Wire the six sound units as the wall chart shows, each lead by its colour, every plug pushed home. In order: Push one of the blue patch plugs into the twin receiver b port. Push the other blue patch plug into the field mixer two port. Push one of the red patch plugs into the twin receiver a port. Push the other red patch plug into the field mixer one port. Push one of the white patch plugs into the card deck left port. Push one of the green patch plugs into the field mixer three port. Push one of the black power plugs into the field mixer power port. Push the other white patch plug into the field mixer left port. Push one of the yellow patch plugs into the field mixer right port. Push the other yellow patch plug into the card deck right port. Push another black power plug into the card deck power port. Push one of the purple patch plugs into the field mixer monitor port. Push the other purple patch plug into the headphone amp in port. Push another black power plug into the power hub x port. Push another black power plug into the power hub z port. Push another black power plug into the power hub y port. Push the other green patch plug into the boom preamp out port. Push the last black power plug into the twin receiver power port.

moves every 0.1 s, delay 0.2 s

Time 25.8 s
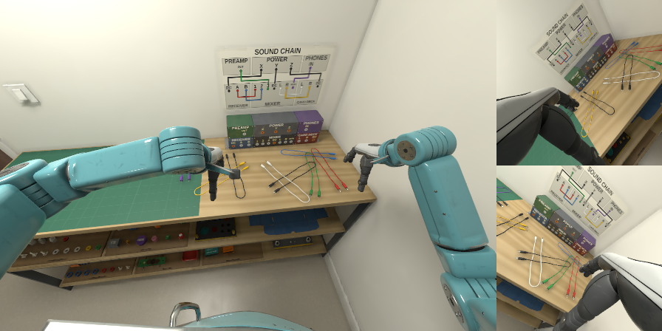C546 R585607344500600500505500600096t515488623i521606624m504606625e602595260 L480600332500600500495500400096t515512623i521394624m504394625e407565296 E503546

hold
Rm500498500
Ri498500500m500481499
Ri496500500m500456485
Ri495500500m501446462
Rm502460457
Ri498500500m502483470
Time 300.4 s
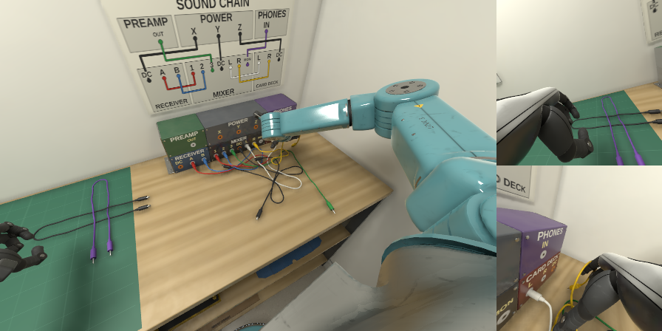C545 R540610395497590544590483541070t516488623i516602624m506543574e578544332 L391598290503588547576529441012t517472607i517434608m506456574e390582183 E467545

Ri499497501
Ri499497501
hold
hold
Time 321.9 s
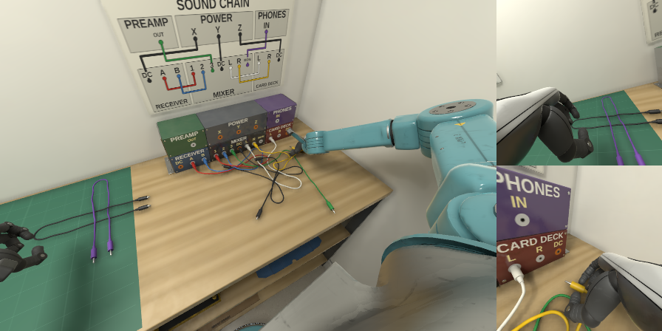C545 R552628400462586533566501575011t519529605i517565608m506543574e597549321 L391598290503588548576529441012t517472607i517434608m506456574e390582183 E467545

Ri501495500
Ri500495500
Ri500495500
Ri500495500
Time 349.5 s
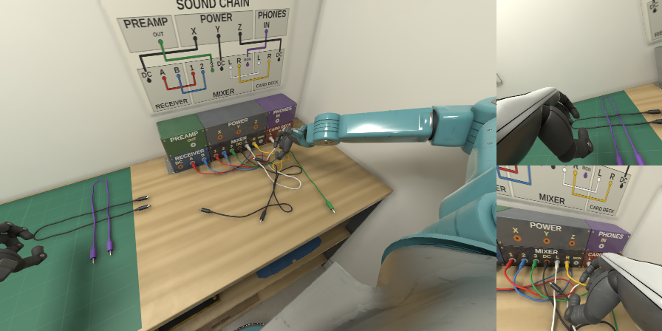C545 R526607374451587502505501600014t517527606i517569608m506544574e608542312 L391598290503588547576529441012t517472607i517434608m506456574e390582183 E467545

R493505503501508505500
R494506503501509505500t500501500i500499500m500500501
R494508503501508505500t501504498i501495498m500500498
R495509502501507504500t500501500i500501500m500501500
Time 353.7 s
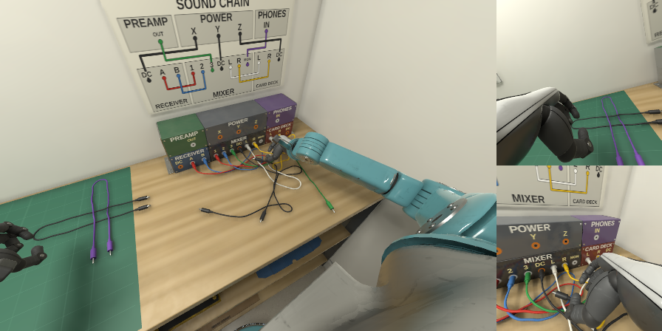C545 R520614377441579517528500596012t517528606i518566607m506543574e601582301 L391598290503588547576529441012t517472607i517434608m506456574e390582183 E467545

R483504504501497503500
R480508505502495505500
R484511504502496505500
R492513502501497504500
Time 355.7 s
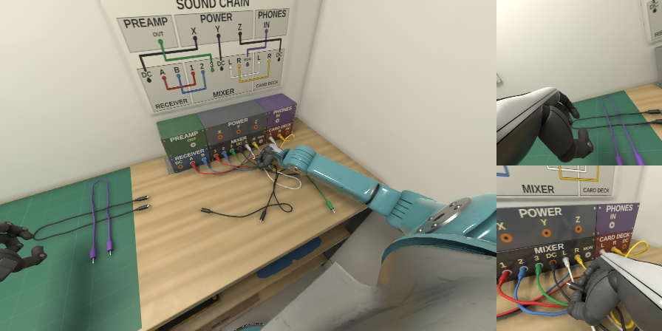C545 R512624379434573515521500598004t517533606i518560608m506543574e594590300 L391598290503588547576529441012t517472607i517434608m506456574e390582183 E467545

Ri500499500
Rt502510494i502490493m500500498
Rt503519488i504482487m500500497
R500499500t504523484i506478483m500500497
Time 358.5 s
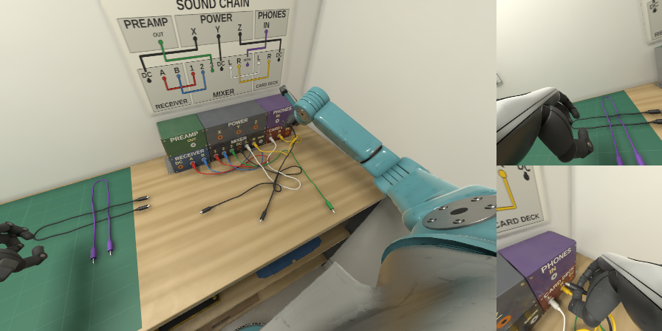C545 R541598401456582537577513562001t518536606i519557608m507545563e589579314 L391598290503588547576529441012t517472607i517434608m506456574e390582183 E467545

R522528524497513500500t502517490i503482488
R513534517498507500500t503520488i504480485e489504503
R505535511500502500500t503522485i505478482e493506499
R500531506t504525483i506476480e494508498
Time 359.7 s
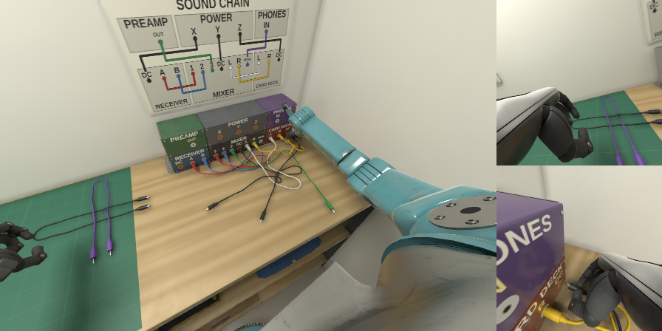C545 R551623415464584541589517543000t518535607i519556609m507545561e577583318 L391598290503588547576529441012t517472607i517434608m506456574e390582183 E467545

hold
hold
R499501500496501499500
R498501501492502497500
R497501503
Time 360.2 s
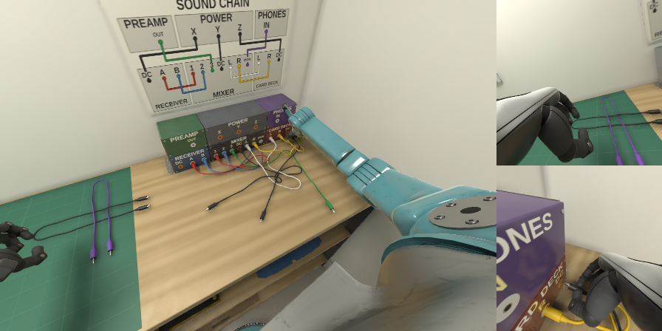C545 R551623415464584541589517543000t517535607i519556609m507546561e576583318 L391598290503588547576529441012t517472607i517434608m506456574e390582183 E467545

R498500503498501499500
R499500502
R499500502
R498500503
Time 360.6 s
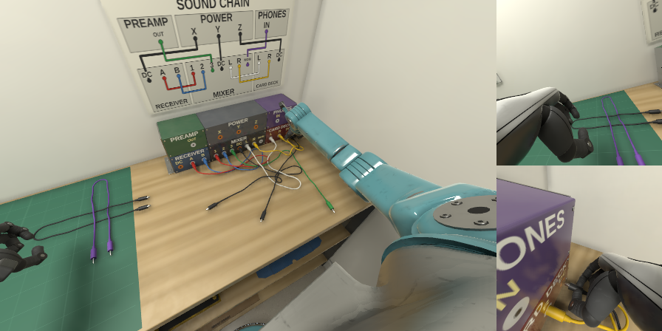C545 R550624416467588536590518540000t517535607i519556609m507546561e572581321 L391598290503588547576529441012t517472607i517434608m506456574e390582183 E467545

R498500503
R498499502
R498499502
hold
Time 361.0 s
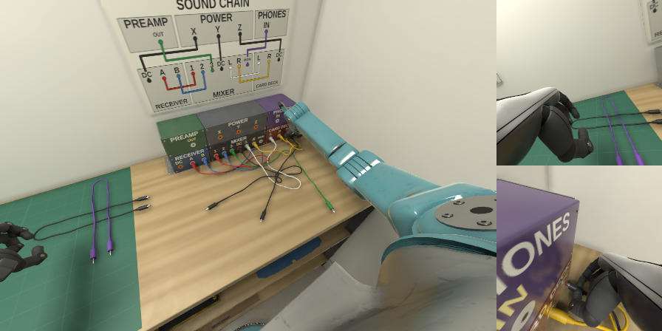C545 R550624417467588536590518539000t517536607i519556609m507546561e570581322 L391598290503588547576529441012t517472607i517434608m506456574e390582183 E467545

R499499502t503518489i504482488m500500501
Rt503521487i504480485
Rt504523484i505478483
Rt504526482i506476480
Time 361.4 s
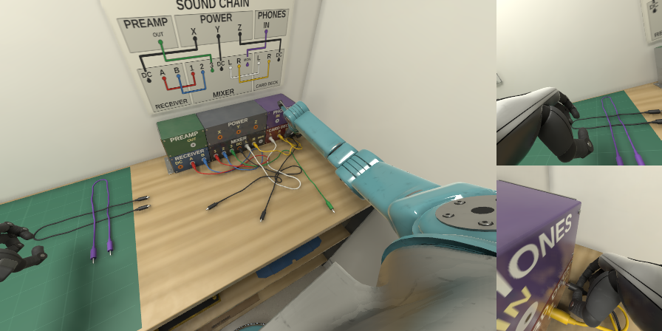C545 R550624417468588536590517539000t517536607i519556609m507546562e570580322 L391598290503588547576529441012t517472607i517434608m506456574e390582183 E467545

Rt505528479i507474477
Rt505529478i507473476
R500499501500501500500
R499499502499503500500
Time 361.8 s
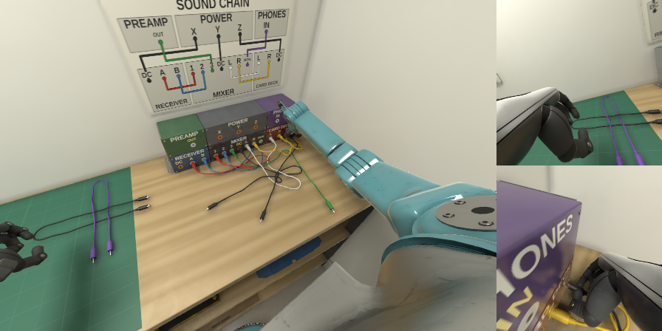C545 R549623417468588536590517539000t517536607i518556609m507546562e570580322 L391598290503588547576529441012t517472607i517434608m506456574e390582183 E467545

R498499503
R498499504500502500500
R497499505
R496498505500502500500t506529477i508472475
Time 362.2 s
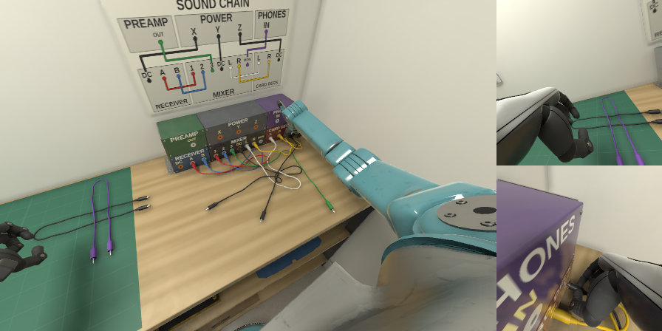C545 R549623418469588535591518537000t517536607i518557609m507546562e568580323 L391598290503588547576529441012t517472607i517434608m506456574e390582183 E467545

R495498506
R495498507
R495498508
R495498509
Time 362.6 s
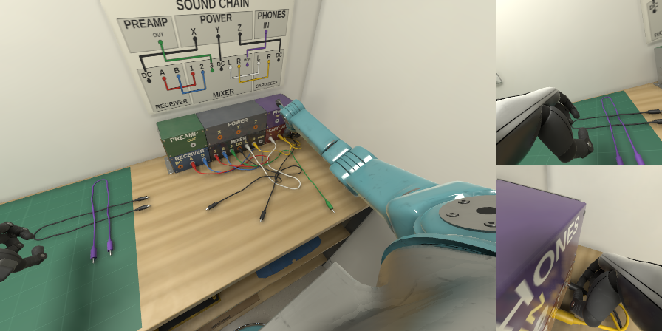C545 R549624418470588536592518534000t516537606i518557609m507546562e566579324 L391598290503588548576529441012t517472607i517434608m506456574e390582183 E467545

hold
hold
R498499502
R500499500
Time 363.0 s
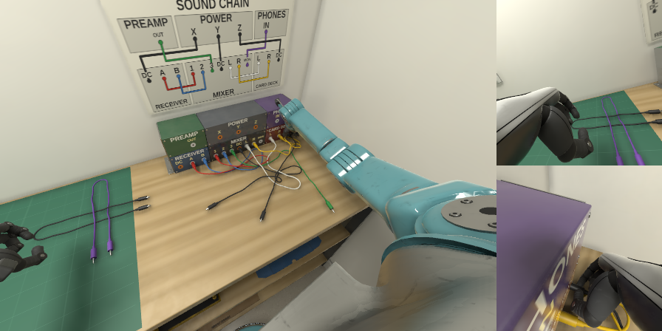C545 R548623420470589536592517534000t515537606i518557609m507546562e564578325 L391598290503588548576529441012t517472607i517434608m506456574e390582183 E467545

R501499500
hold
hold
R500500500t506526480i507473478m500499501
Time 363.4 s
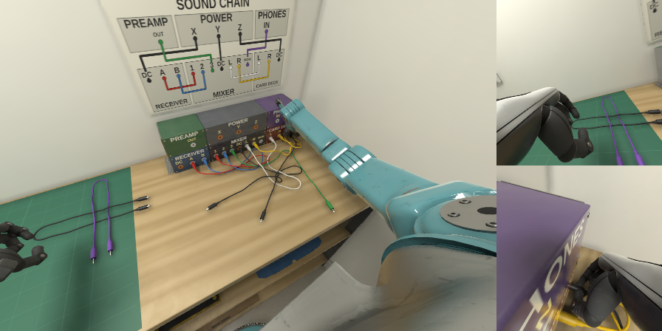C545 R549623419470588536592518535000t515537607i518557609m507546562e566579324 L391598290503588547576529441012t517472607i517434608m506456574e390582183 E467545

R500499500t504517489i504483487m500499505
R501497499t502500498i500500497m500499507
R501493498t502500500i500501499m500498509
R502487496t502494500i500507499m500500504
R503482494t501490501i499509498m500500502
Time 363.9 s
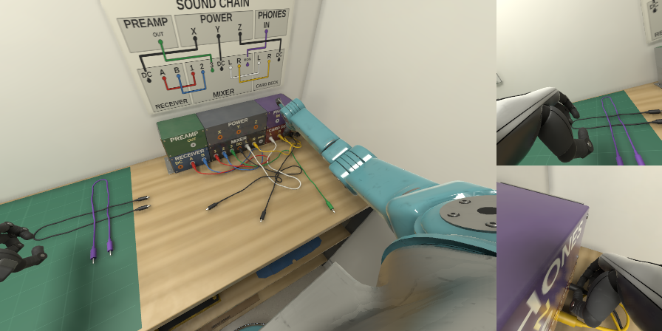C545 R549622419470588536592518535000t517536606i518558609m507544568e566579324 L391598290503588547576529441012t517472607i517434608m506456574e390582183 E467545

R504476491t500492501m500500502
R506471486t499497500i499503500m499500503
R508466475e528497493
R510463465499498500500m500500501
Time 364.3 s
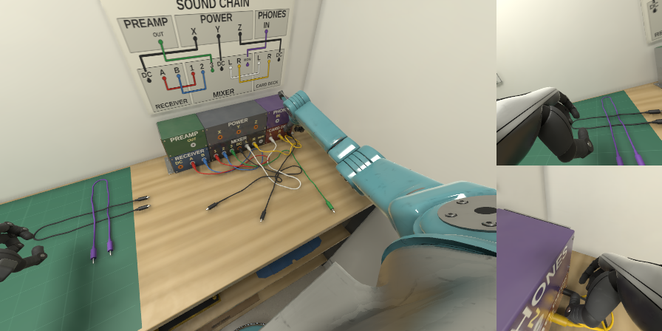C545 R550613416470588537592517535013t518528607i517567607m507543572e570579323 L391598290503588547576529441012t517472607i517434608m506456574e390582183 E467545

R511468458499493500500i500499500
R511476454499488500500
R510483452499484500500
R510487452499482500500
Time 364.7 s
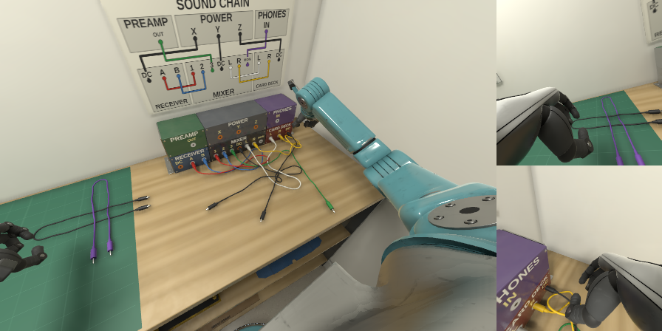C545 R554599400467588535590517541012t517528607i517566608m506543574e584578318 L391598290503588547576529441012t517472607i517434608m506456574e390582183 E467545

R509490451499482500500
R508493453499482501500
R507496462499486500500
R505498473499492500500
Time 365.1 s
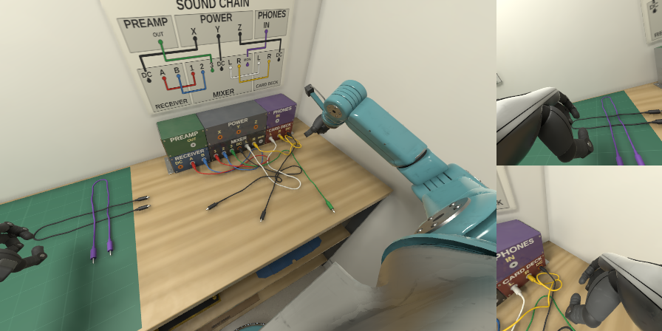C545 R557594382461588527579517559012t517528607i517566608m506543574e603575304 L391598290503588548576529441012t517472607i517434608m506456574e390582183 E467545

R503500486499496500500
R501500495
hold
hold
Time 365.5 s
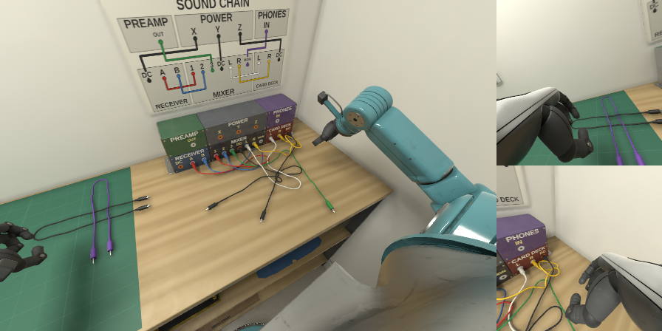C545 R559593369457588520569517570012t517528607i517566608m506543574e609578294 L391598290503588547576529441012t517472607i517434608m506456574e390582183 E467545

B500501501
B501510507
R500500500 B503524517
B504538526
B504545530
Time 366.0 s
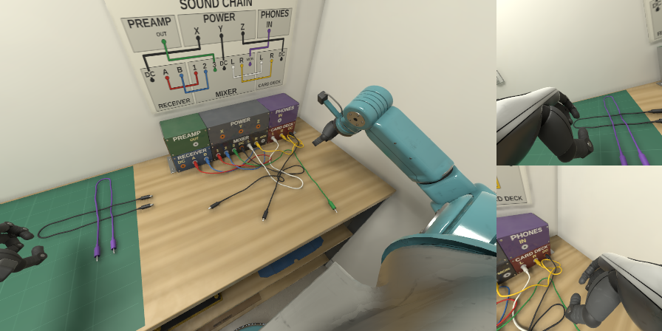C545 R559593369457588520569518570012t517528607i517566608m506543574e610578294 L390597289503588547575529441012t517472607i517434608m506456574e390582184 E467545

B504543528
B503532521
B501515511
B502509507
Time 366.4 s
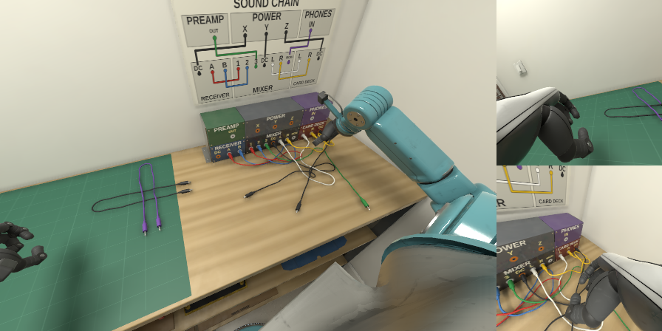C545 R559592369457588520569517570012t517528607i517566608m506543574e612578295 L391598290503588548576529441012t517472607i517434608m506456574e392582185 E467545

B504518513
B507533522
B509543528
B509543528
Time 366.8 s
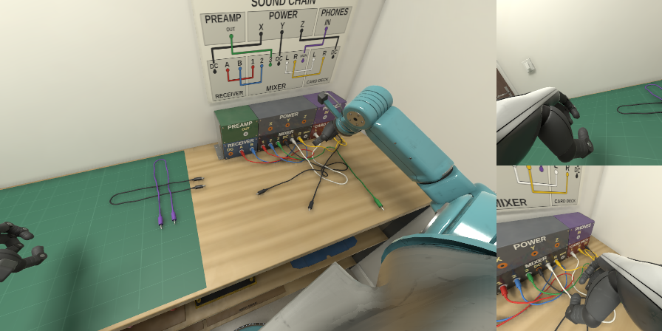C545 R559593369457588520569518570012t517528607i517566608m506543574e607578294 L390597289502588547575529441012t517472607i517434608m506456574e388582182 E467545

B507533522
B504517511
hold
hold
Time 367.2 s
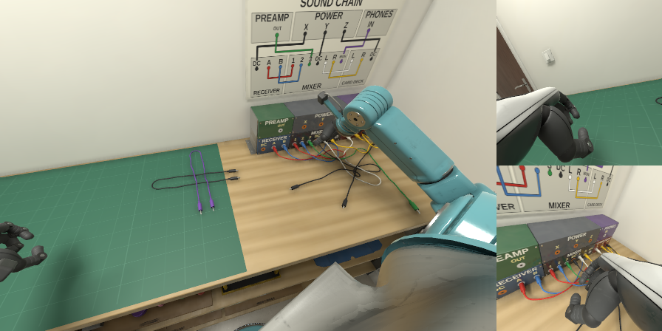C545 R560593369458588520569517570012t517528607i517566608m506543574e610578294 L391598290503588548576529441012t517472607i517434608m506456574e391582183 E467545

hold
hold
hold
hold
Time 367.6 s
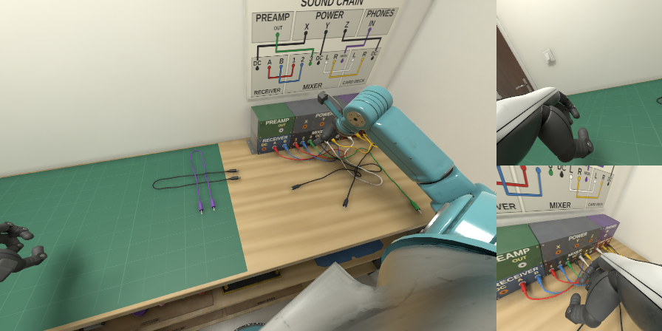C545 R559593369457588520569518570012t517528607i517566608m506543574e609578294 L391598290503588547576529441012t517472607i517434608m506456574e390582183 E467545

R497500499500497500500
R492499497501494500500
R489500496501489500500
R486501496502484500500
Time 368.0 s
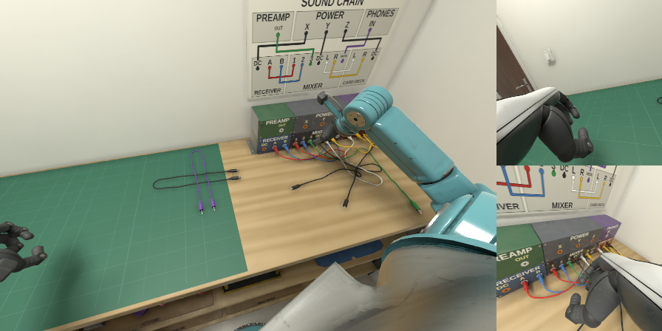C545 R558593368457588519567517572012t517528607i517566608m506543574e609578294 L391598290503588547576529441012t517472607i517434608m506456574e390582183 E467545

R481503495502479501500
R477504493502475501500
R475504492502474501500
R474505492502474502500
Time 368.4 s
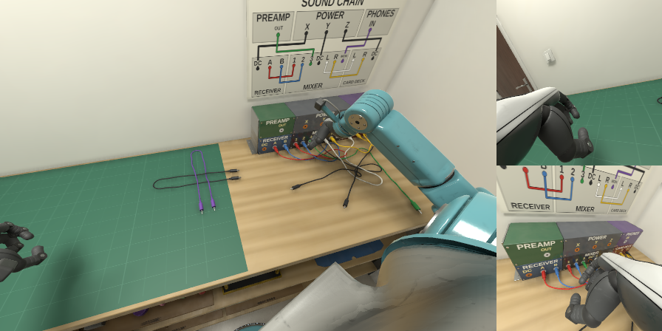C545 R551594366452588509546516588012t517528607i517566608m506543574e609579293 L391598290503588547576529441012t517472607i517434608m506456574e390582183 E467545

R472505492502473503500
R472505492502473502500
R472506491502474502500
R471506491502474503500
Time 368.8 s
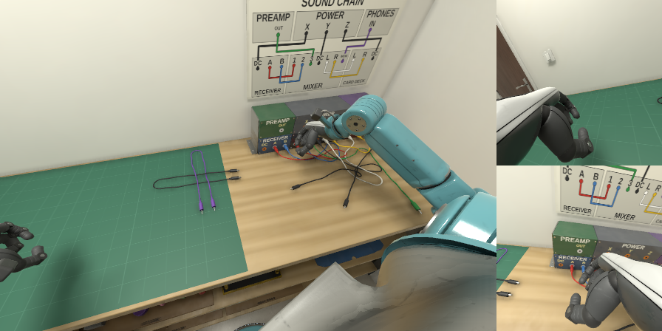C545 R539596362450586492507513599012t517528607i517566608m506543574e609580292 L391598290503588547576529441012t517472607i517434608m506456574e390582183 E467545

R470506491502473503500
R470507492501473503500
R471507492500474503500
R470507491500474503500
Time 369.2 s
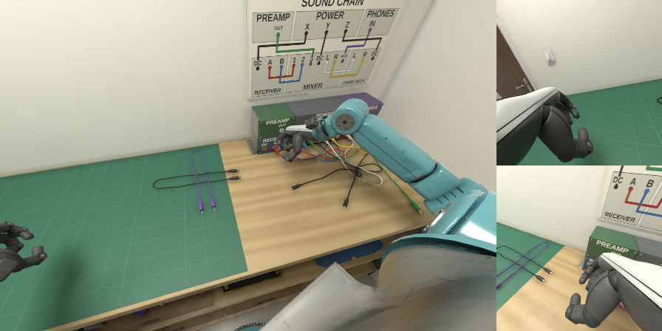C545 R526598357454585475468510594012t517528607i517566608m506543574e607578297 L391598290503588547576529441012t517472607i517434608m506456574e390582183 E467545

R470507491500474503500
R469508491500474503500
R469508491500474503500
R469508490500474503500
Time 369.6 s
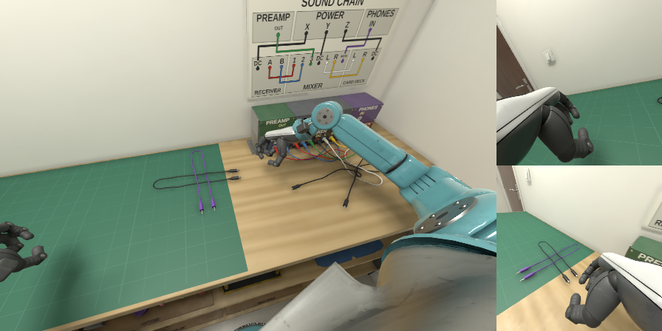C545 R514601353464584459434508574012t517528607i517566608m506543574e600578306 L391598290503588547576529441012t517472607i517434608m506456574e390582183 E467545

R469508490500474503500
R469508490499474503500
R468509491499474502500
R468510490499474502500
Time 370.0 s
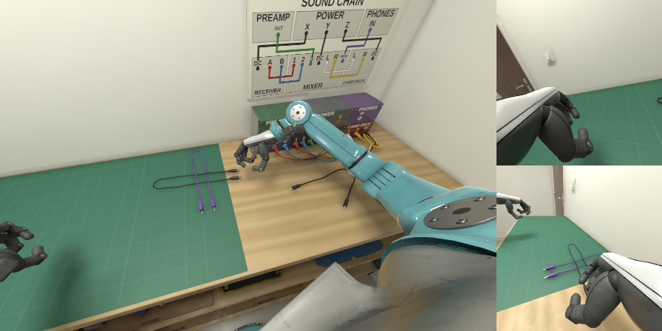C545 R501605348479582447410505543012t517528607i517566608m506543574e584583314 L391598290503588547576529441012t517472607i517434608m506456574e390582183 E467545

R468510490499474502500
R468510490499474502500
R468511490499474502500
R469512490498475501500
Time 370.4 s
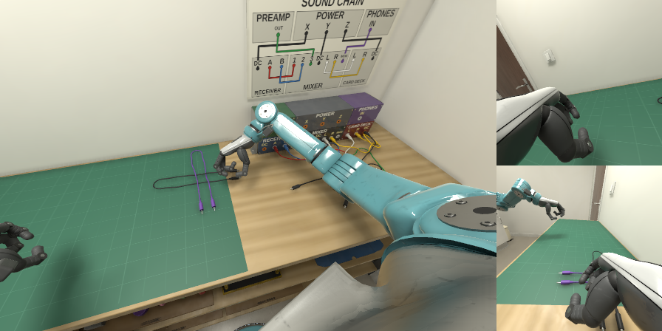C545 R488609344499580440400502505012t517528607i517566608m506543574e563583322 L391598290503588547576529441012t517472607i517434608m506456574e390582183 E467545

R472512491499480501500
R477512492500486500500
R484511494500493500500
R489510497
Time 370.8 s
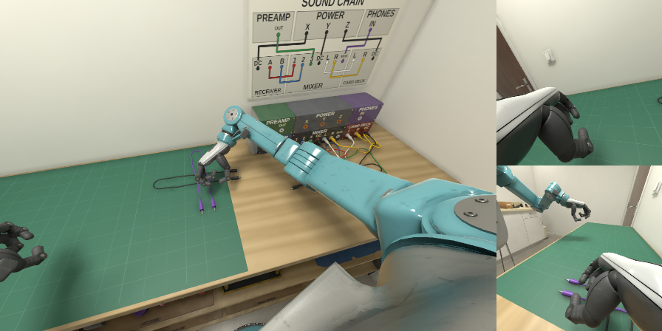C545 R477613340516579441403500474012t517528607i517566608m506543574e538577325 L391598290503588547576529441012t517472607i517434608m506456574e390582183 E467545

R495507499
R498503500
hold
hold
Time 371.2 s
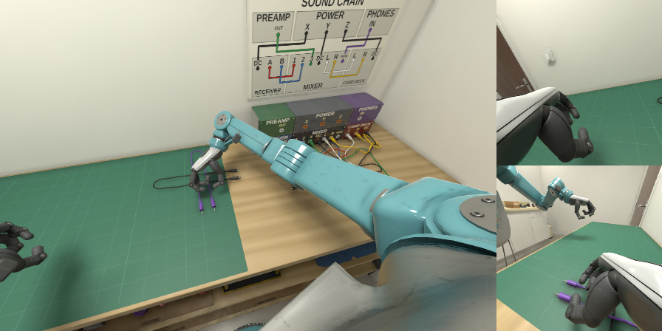C545 R472618338520579442405500468012t517528607i517566608m506543574e530574324 L391598290503588547576529441012t517472607i517434608m506456574e390582183 E467545

hold
R504501495
R508503489
R511508486500501500500
R511512486
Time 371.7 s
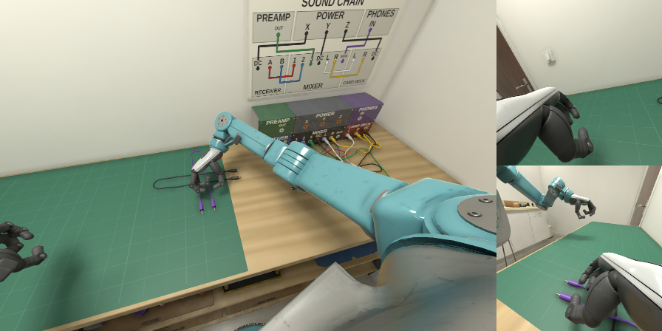C545 R473618337520579442405500468012t517528607i517566608m506543574e531575323 L391598290503588547576529441012t517472607i517434608m506456574e390582183 E467545

R508514490500501500500
R504514496
R501513500
R499512501
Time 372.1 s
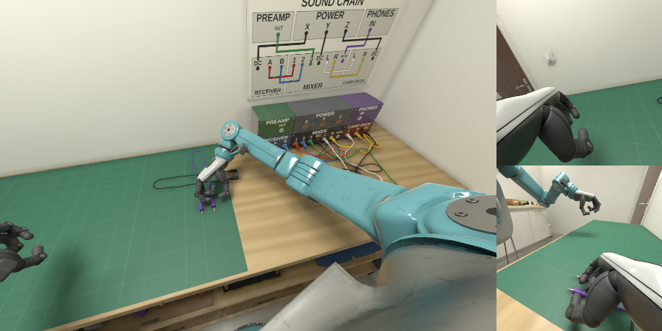C545 R476622332519579442405500469012t517528607i517566608m506543574e540583321 L391598290503588547576529441012t517472607i517434608m506456574e390582183 E467545

R499510501
R500508501
R500505501
R500504500
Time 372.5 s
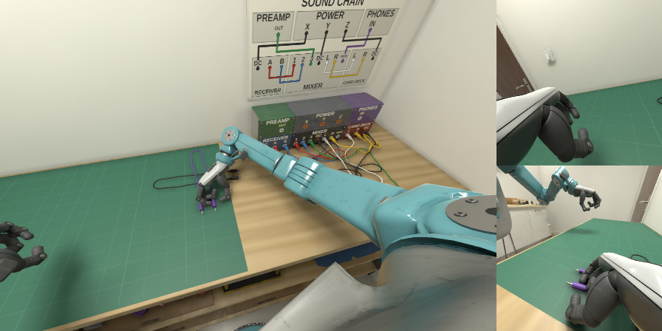C545 R477628332519579442405500469012t517528607i517566608m506543574e538584320 L391598290503588547576529441012t517472607i517434608m506456574e390582183 E467545

R500504500
Rm500501501
hold
Rt499505500i500495501
